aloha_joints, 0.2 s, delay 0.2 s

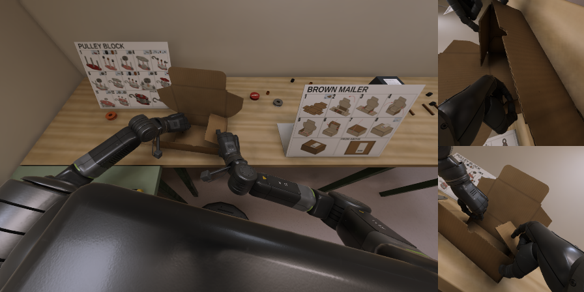R joints 33 20 -82 119 -27 -68 76, 362 93 80, 45 33 -83, 78 30 55, 45, tips 15 6 124, 15 90 125, 6 43 74, -10 40 66, -21 39 60. L joints -2 52 -15 118 38 -43 -45, 438 292 44, 60 30 -74, -42 91 2, 0, tips 18 -37 107, 19 -50 108, 6 -45 63, -10 -43 56, -21 -42 51. Torso joints 369. Base. Head 14 59. Camera 56 17 595, 49 12 -86, 24 -97 0
[-0.038, 0.900, -0.270, 2.065, 0.667, -0.743, -0.780, 0.00, 0.018, -0.037, 0.107, 0.019, -0.050, 0.108, 0.006, -0.045, 0.063, -0.010, -0.043, 0.056, -0.021, -0.042, 0.051, 0.582, 0.352, -1.439, 2.081, -0.474, -1.183, 1.329, 0.47, 0.015, 0.006, 0.124, 0.015, 0.090, 0.125, 0.006, 0.043, 0.074, -0.010, 0.040, 0.066, -0.021, 0.039, 0.060, 0.369, 0.000, 0.000, 0.000, 0.238, 1.038]

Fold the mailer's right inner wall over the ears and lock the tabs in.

[-0.058, 0.896, -0.270, 2.060, 0.655, -0.726, -0.782, 0.00, 0.022, -0.060, 0.089, 0.024, -0.029, 0.090, 0.006, -0.045, 0.063, -0.010, -0.042, 0.056, -0.021, -0.042, 0.051, 0.673, 0.370, -1.467, 2.051, -0.280, -1.110, 1.253, 0.45, 0.015, 0.006, 0.124, 0.016, 0.086, 0.126, 0.006, 0.043, 0.074, -0.010, 0.040, 0.066, -0.021, 0.039, 0.059, 0.370, 0.000, 0.000, -0.001, 0.238, 1.036]
